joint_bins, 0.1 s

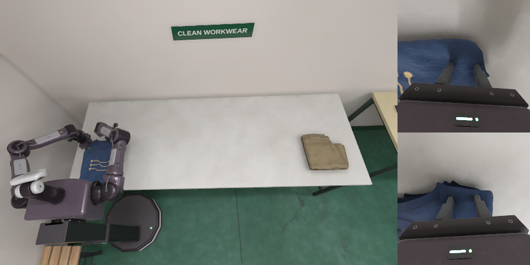R joints 97 9 -126 74 -57 16 -8, 541 -62 60, 0 0 -100, -24 -97 0, 46. L joints 96 25 -122 82 -61 9 54, 532 153 61, 0 0 -100, 100 -6 0, 46. Torso joints 757. Base. Camera -163 -713 1554, 44 0 -90, -8 -100 -4

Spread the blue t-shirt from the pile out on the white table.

127 128 128 127 128 128 128 92 128 128 128 127 128 128 128 92 128 128 128 128
